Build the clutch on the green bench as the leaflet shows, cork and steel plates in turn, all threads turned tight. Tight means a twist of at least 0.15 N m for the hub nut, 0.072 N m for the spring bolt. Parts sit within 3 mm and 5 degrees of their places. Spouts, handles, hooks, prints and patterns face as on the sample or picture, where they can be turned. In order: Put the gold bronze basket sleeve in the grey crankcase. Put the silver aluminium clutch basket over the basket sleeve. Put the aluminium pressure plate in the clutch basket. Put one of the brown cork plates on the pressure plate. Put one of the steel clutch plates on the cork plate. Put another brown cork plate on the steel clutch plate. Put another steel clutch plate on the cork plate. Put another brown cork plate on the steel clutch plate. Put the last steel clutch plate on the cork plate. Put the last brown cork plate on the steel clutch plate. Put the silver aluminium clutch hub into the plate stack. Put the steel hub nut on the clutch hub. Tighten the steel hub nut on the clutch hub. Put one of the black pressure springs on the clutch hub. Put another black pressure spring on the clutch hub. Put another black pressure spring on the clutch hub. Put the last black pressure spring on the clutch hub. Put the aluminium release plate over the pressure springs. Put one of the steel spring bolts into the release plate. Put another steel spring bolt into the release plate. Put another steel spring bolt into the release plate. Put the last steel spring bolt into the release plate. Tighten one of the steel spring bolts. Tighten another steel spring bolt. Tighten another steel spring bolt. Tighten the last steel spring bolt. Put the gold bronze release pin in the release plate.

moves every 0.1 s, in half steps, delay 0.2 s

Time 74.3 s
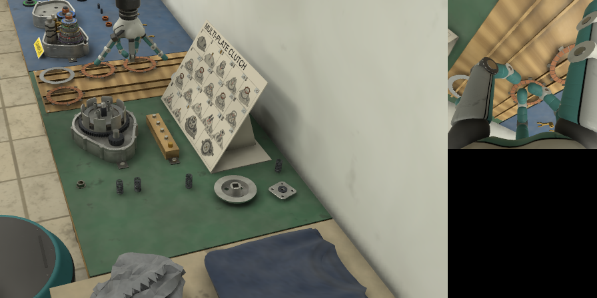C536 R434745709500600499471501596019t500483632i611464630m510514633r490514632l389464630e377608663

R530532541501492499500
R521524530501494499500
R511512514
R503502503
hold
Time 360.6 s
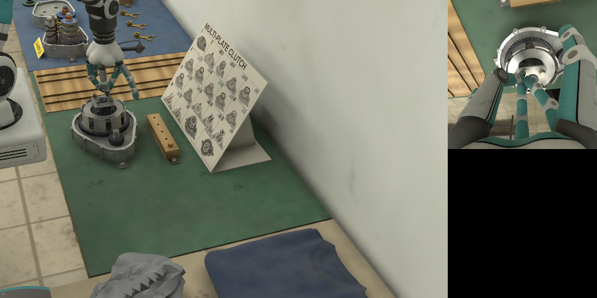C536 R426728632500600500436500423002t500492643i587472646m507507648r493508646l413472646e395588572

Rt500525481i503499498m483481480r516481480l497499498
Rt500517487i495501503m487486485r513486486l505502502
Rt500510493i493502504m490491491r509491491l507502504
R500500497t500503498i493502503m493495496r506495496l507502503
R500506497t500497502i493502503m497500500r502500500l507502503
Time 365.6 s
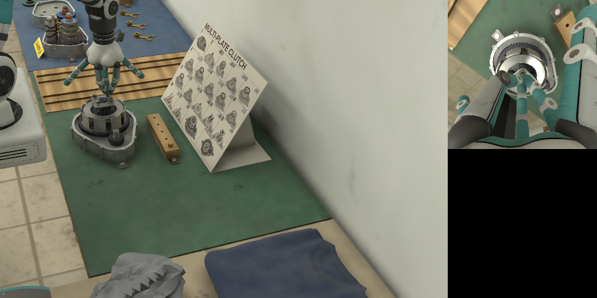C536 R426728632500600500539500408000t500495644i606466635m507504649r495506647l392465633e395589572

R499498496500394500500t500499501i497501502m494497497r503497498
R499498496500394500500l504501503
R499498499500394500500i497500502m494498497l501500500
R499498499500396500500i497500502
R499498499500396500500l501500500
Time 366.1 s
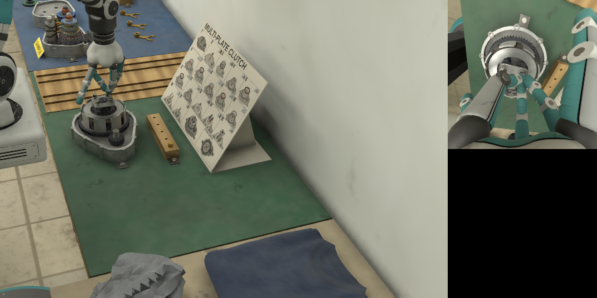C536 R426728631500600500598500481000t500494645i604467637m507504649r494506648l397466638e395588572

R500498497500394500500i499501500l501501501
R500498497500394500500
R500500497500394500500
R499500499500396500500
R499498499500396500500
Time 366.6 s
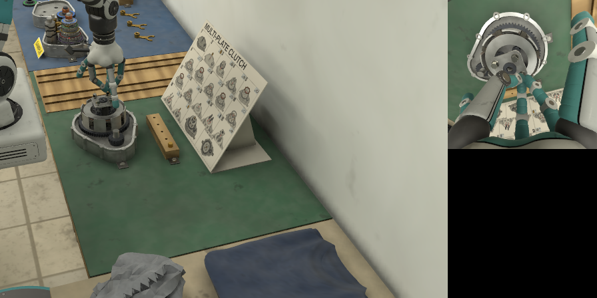C536 R426728632500600500571500571000t500494645i601467638m507505649r494506648l398467638e395588572

R500498497501394499500
R500498497501394499500
R500498497499396499500
R499498499499396499500
R499498499500394500500
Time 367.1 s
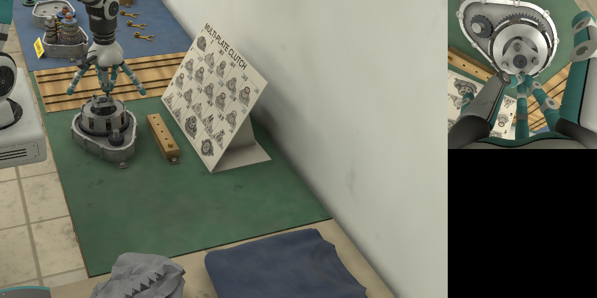C536 R427728632500600501481499598000t500494645i601467638m507505649r494506648l398467638e395588572

R499498496500394500500
R499498496500394500500
R499498499500394500500
R499498499501396499500
R500498497501396499500
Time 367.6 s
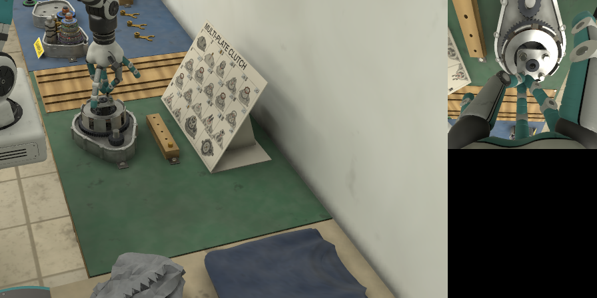C536 R426728632500600500408500539000t500494645i601467638m507505649r494506648l398467638e395588572

R500498497500394500500
R500498497500396500500
R499500499500406500500
R499498499501418499500
R500498497501446499500
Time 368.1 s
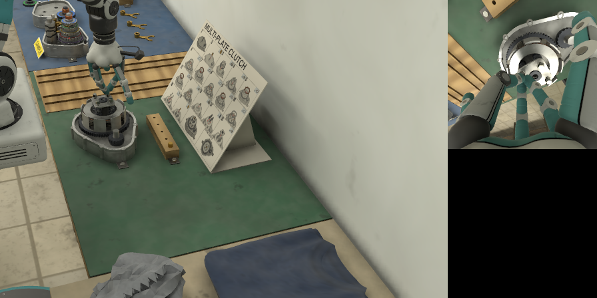C536 R427728632500600500415500447000t500494645i601467638m507505649r494506648l398467638e395588572

R499498496500478500500
hold
hold
R500508497
R500516497500506500500
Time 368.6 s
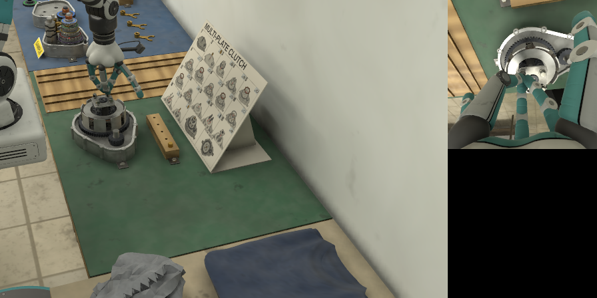C536 R426728632500600500436500423000t500494645i601467638m507505649r494506648l398467638e395588572

R499514499500530500500
R499508499500558500500t500502499i501499500m493495496r505495496l499499499
R500508497500584500500i503499498l498499498
R500508497500600500500i503499498l497499497
R500508497500606500500t500503499i503499498m492495496r506494496l497499498
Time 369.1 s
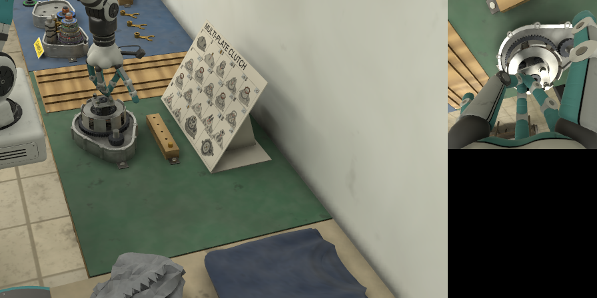C536 R426729632500600500417500444000t500495645i602467638m507504649r494506648l398467638e396589573

R500508497501606501500t500503498i502499499m492494495r506493495
R500508497501606501500t500504498m491493495
R500508497500608500500t500505497i499500501r507492494l501500501
R500508497499608501500t500506497m490492494
R500508497501608501500t500507496m490492493r508491493
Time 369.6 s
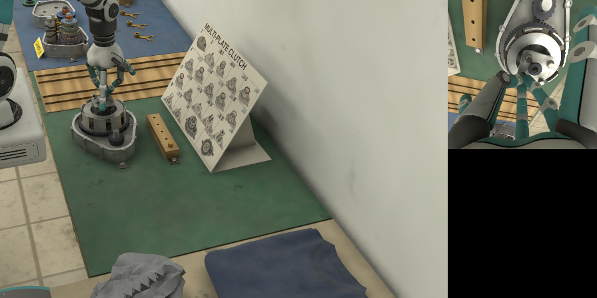C536 R427729632500600501407500537000t500495644i606466635m507504649r494506647l394466635e396589573

R500508497500608500500t500505497m490493494r507492494
R499508496500606500500
R499508496501606501500t500506497m490492494
R499508496501608501500t500502499i501500499m492495496r506495496
R499508496499608501500m493496496r505495496l499500499
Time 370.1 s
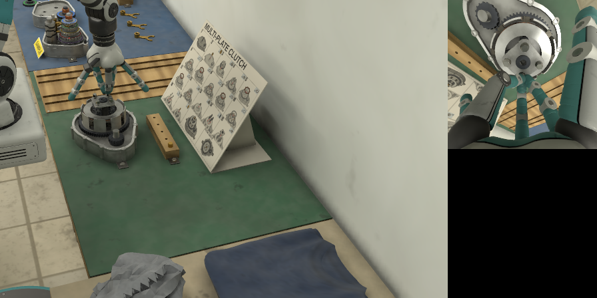C536 R427729632501600501478500598000t500495644i605466636m507503649r494505647l395466636e396589573

R499508496499606501500
R499508496500606500500
R499508496501608501500l499500499
R497508494501608501500
R497508494500608503500i501500499
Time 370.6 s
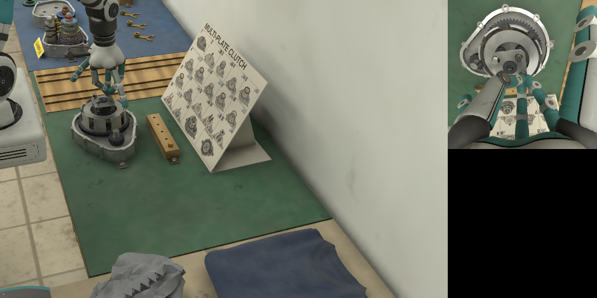C536 R427730632501600500569499572000t500495644i606466635m507504649r494506647l395466636e396589573

R497508494499606501500l499499499
R497508494499606501500
R496508496500608500500
R496508496501608501500t500501500
R496508496501606501500
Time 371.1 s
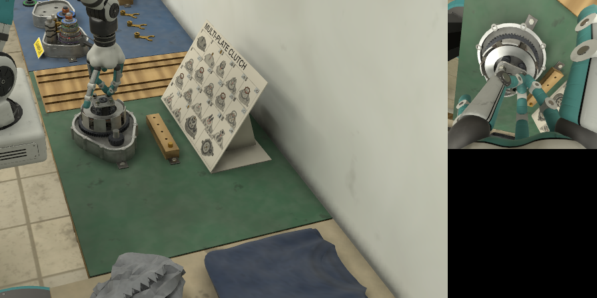C536 R427730632500600500599500483000t500496644i606466635m507504649r494506647l394465635e396589573

R497508497500606500500
R497508497499608501500
R496508499500608503500
R497508497501606501500
R497508497500598500500
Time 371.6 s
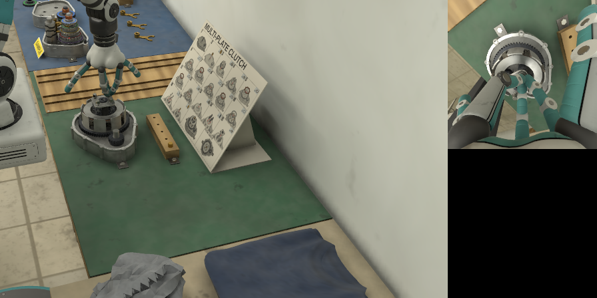C536 R427730632500600500541500409000t500496644i607466634m507505649r495507648l394465635e396589573

R496508499500584500500
R496508499500554500500
R499508499500524500500
hold
hold
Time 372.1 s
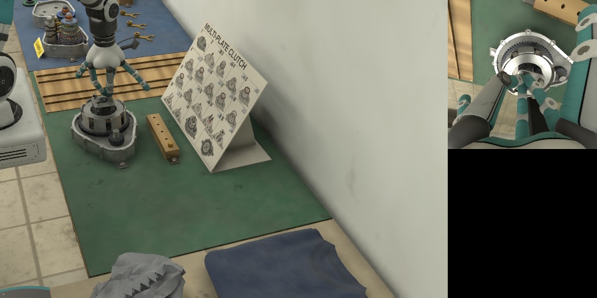C536 R427730631500600500473500404000t500496644i607466634m508505649r495507647l394465635e396589573

R499498499
R499488499501496501500
R499488499501472501500
R499494496500442500500m492494496
R499498496500418500500t500503498i499500501m492494495r506494495l500501501
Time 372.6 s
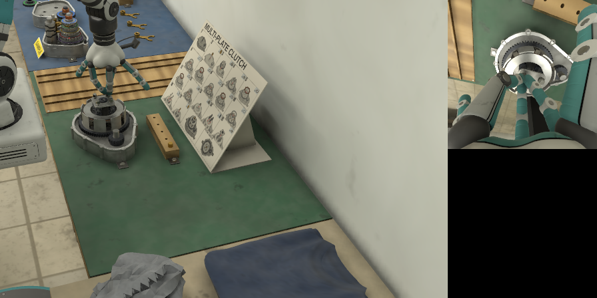C536 R427728632500600500475500403000t500495645i607466634m507504649r494506647l394465635e395589572

R499498499500402500500t500504497m491493494r507493495l501501501
R499498499501394499500t500505497i498500502m491493494r507492495l502501502
R500498497501392499500t500506496m490492493r507492494l501500500
R500498497500394500500t500504498i495502504m492494495r506494495l504501503
R500498497500394500500t500500501i496501503m494497497r504497497l505502504
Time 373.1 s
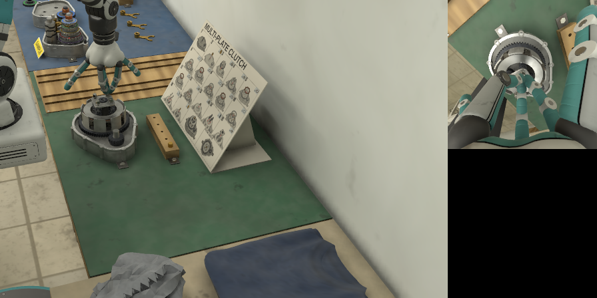C536 R426728632500600500555500417000t500495644i606466635m507504649r494505647l395466636e395589572

R499500499500394500500t500499501i499501501m494498498l505502504
R499498499500394500500t500499500r504497498l502501501
R499498499500392500500t500500499i501500499l499499499
R500498497500392500500i502499498l499499499
R500498497501394499500
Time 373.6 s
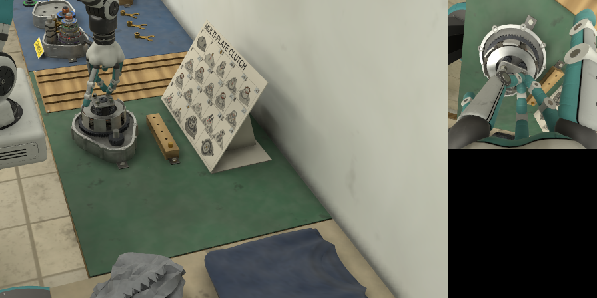C536 R426728632500600500600500500000t500494645i603467637m507504649r494506648l400468639e395589572

R500498497501394499500i499500500r504497497
R499498496500394500500
R499500499499394499500i497501502
R499500499499392499500t500501500
R499498499500392500500
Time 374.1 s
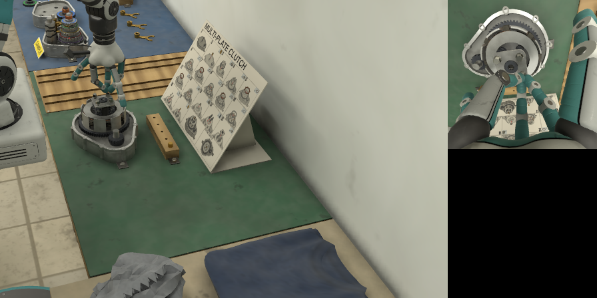C536 R427728632500600500555500583000t500493645i602467637m507504649r494506647l399467638e395588572

R500498497500394500500
R500498497500394500500
R499498496500394500500
R500498497501394499500
R499498499501392499500
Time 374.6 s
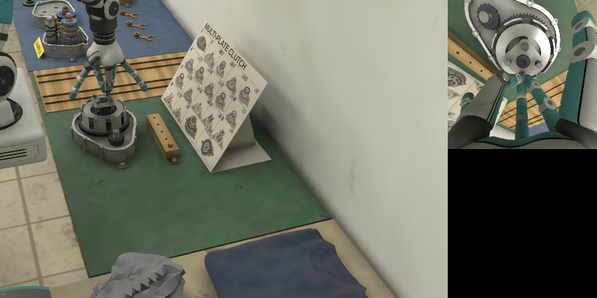C536 R427728632500600500460500592000t500494645i601467638m507504649r494506647l399467638e395589572

R499498499500392500500
R499498499500394500500
R500498497500394500500
R499498496500394497500
R499498496501396499500
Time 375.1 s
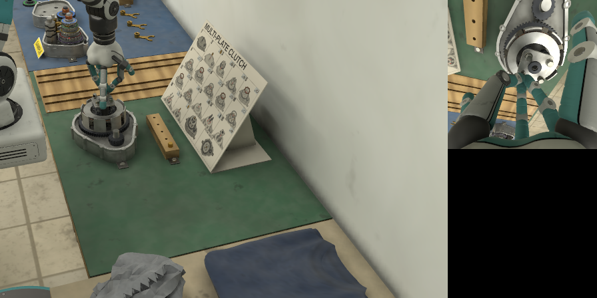C536 R426728632500600500401500517000t500494645i601467638m507504649r494506647l399467638e395589572

R499498499500408500500
R500498497500426500500
R500500497500458500500
R500500497500486500500t500501500
hold
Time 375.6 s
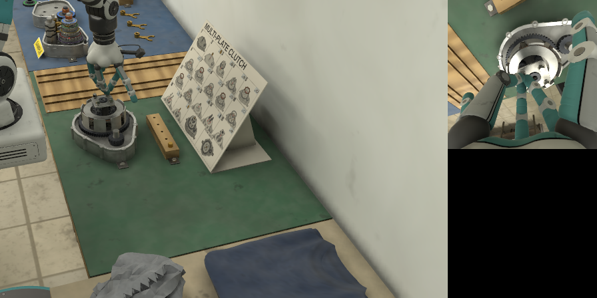C536 R426728632500600500420500440000t500494645i601467638m507504649r494506647l399467638e395588572

hold
R499508499
R499516499500506500500t500501499
R499512499500528500500
R499512499501556499500
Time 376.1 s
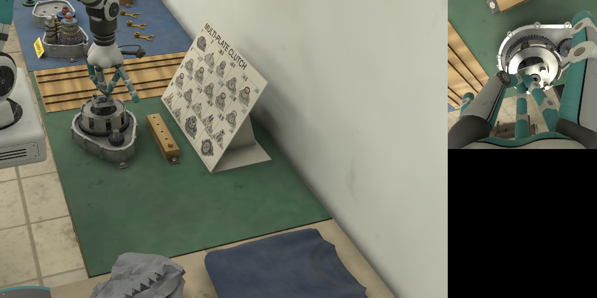C536 R426729632500600500421500438000t500494646i601467638m506504649r494506647l399467638e395589573

R499510499501582499500
R501510499501600501500
R501510499501608501500m495500498
R500510497501608501500t500501499
R500510497500608500500
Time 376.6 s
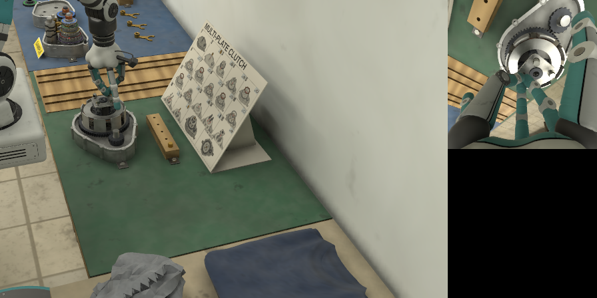C536 R426729632500600500400500499000t500493645i601467638m507502649r494505647l399467638e396589573

R500508497500608500500
R500508497501608501500t500503499i502499499m493497498r505496497l498500498
R501508496501608501500i503499498l497499497
R501508496499608501500i504499497m492497497l496499497
R500510497499608501500m492496496
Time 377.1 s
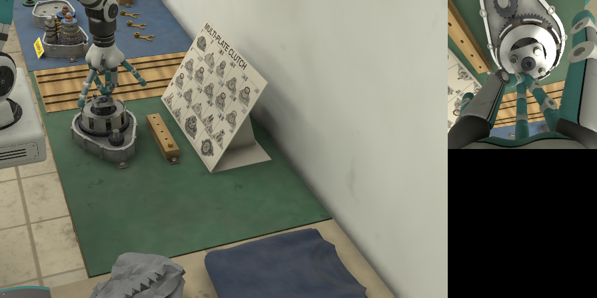C536 R426730632500600501436500577000t500493645i602467638m507503649r494505647l399467638e396589573

R500510494500608500500t500503498l497499498
R500510494500608500500
R499510496501608501500i501499499r505495497
R497510494500608503500t500504499
R499512493499608501500
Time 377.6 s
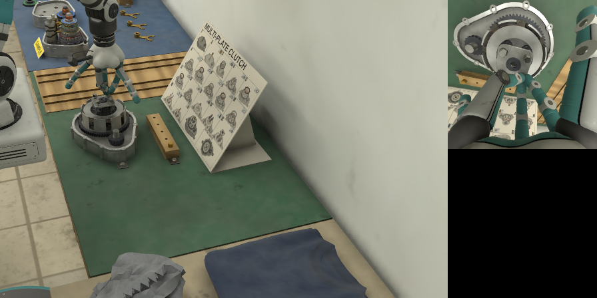C536 R427730632501600501539499592000t500493645i606466635m507503649r494505647l394465635e396589573

R497512494499608501500
R497512494500608500500
R497514494501610501500t500503498
R497514494500608503500
R496514496500608503500
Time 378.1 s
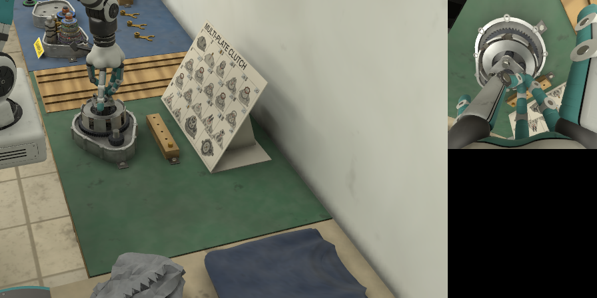C536 R427730632501600501598499519000t500494645i606465635m507503649r494506647l394465635e396589573

R496514496499608501500
R496514496499608501500
R494514497501608501500
R496514499501608501500
R496514499501608501500
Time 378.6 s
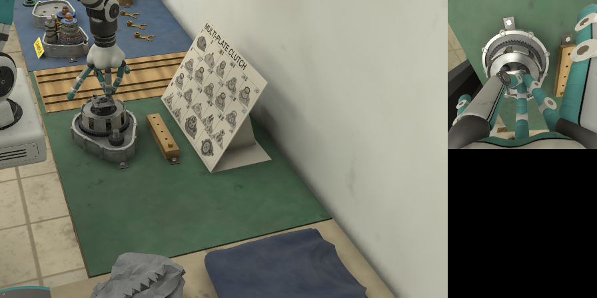C536 R427730632501600500570500428000t500494645i606465635m507503649r495506647l394465635e396589574

R496514499501606501500
R497514500501594501500
R497514500500574500500
R497514500500544500500
hold
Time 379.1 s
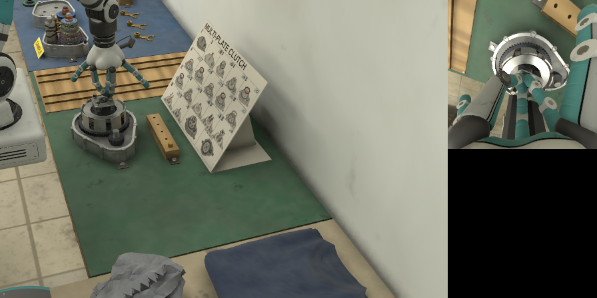C536 R427730631500600501486501401000t500494645i606465635m508503649r495506647l394465635e396589573

hold
hold
R499494499
R499478499501496501500
R499480499500472500500
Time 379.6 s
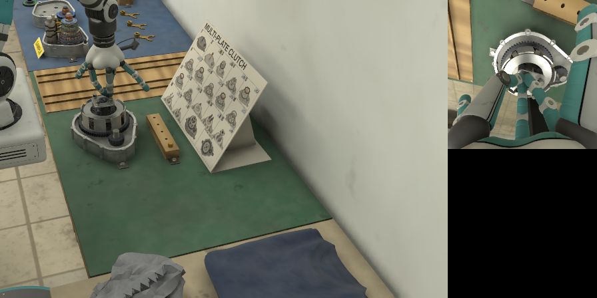C536 R427730631501600500474500404000t500494645i606465635m508503649r496506647l394465635e396589573

R499490496500442500500t500504498m491494496r506494496
R499496496500418500500t500505497i499501501m491494495r506493495l501500501
R500498494500402500500t500506497m490493495r507493495
R499498493500396500500t500507496i498501502m490493494r507492494l502501502
R497498492500396500500t500508495m490492493r508492493l502501502
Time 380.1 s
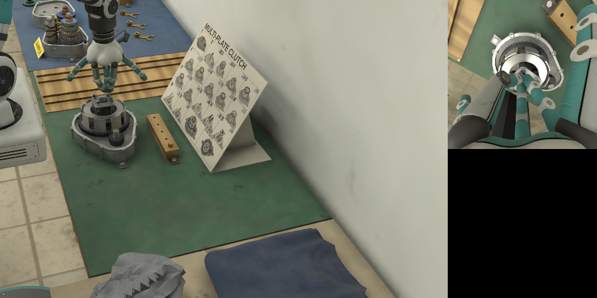C536 R426727631500600500520500402000t500494645i606465635m507503649r494505648l394465635e395588571

R496498490500396500500t500507496i495501503m490493494r507492494l504501503
R496500490500394500500t500501500i494502504m494498498r504497498l505502504
R496500490500394500500r504498498l502501502
R496498490500396500500t500501499m494498497
R494498489500396500500i500500501m494497497r504497498l497499498
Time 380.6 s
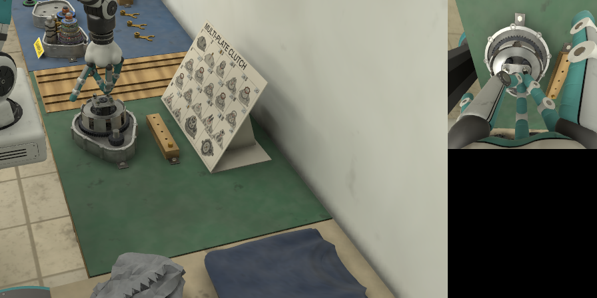C536 R426727630500600500588500453000t500494646i601467638m507503650r494505648l397466638e394588570

R496498487500396500500i501500499l496499497
R496498487501394499500
R494498486501394499500i505498496
R493500487500396500500l499499499
R494500486499396499500
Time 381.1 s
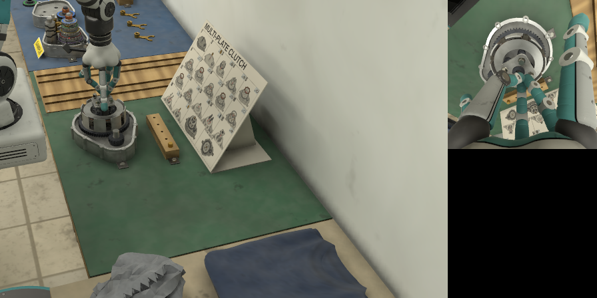C536 R425727627500600501583499555000t500493646i598468641m507503650r494505648l394466636e393587568

R494498486499394499500
R494498486500394500500
R494498486500396500500
R494500486500396500500
R494500489500396500500
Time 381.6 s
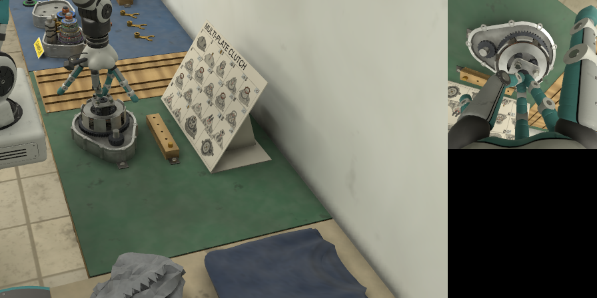C536 R423727624500600501501499600000t500493646i605466636m507503650r494505648l394465635e392586566

R494498489500396500500i501500499
R496498487499394499500
R497498489500394497500
R496498490501396499500
R496498490500396500500
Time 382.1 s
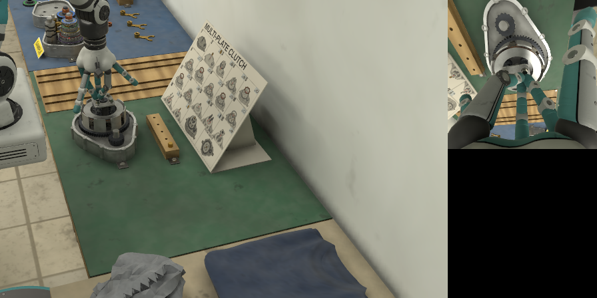C536 R422727621500600500418500557000t500493646i604466637m507503650r494505648l394465635e392585565

R497500492500394500500
R499500493500394500500
R497498494500396500500
R497498494500406500500
R499498496500420500500
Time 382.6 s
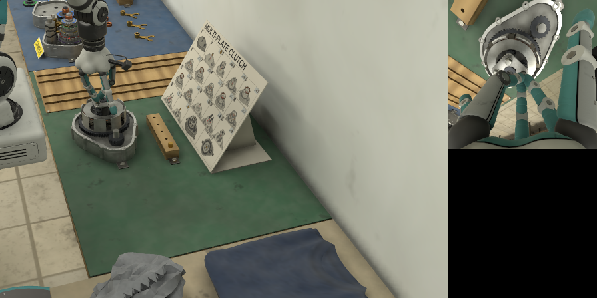C536 R421727620500600501407500465000t500493646i603467638m507503650r494505648l394465635e391584564

R500498497500448500500
R500498497500478500500
hold
hold
R499510499
